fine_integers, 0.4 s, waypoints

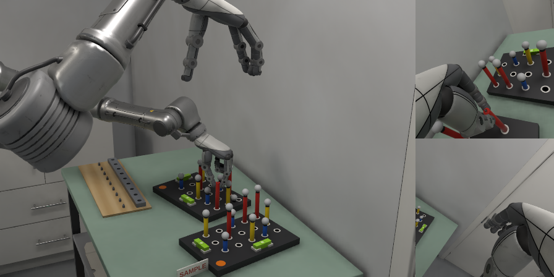R 538 -427 564, 0 0 -100, 100 0 0, 104, tips 9 -10 133, 25 112 135, 7 113 135, -11 113 131. L 751 34 104, -2 -10 -99, -81 58 -4, 0, tips 17 -38 134, 17 -62 136, 7 -48 70, -11 -46 62. Base. Camera 148 -1282 792, 37 86 -36, 92 -40 0
53825,-42705,56406,-22191,-22205,12,10370,876,-996,13307,2489,11224,13492,652,11267,13535,-1138,11307,13135,75095,3425,10389,14050,-27347,1241,27,1653,-3843,13436,1714,-6199,13578,719,-4781,7008,-1066,-4563,6196,0,0,0

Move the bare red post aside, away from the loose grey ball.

53831,-42730,56397,-22193,-22206,16,10370,877,-993,13308,2491,11222,13493,655,11266,13535,-1140,11305,13136,75104,3487,9808,14051,-27353,1248,0,1652,-4536,13230,1823,-5503,13360,715,-4782,6965,-1068,-4559,6204,-2,1,5
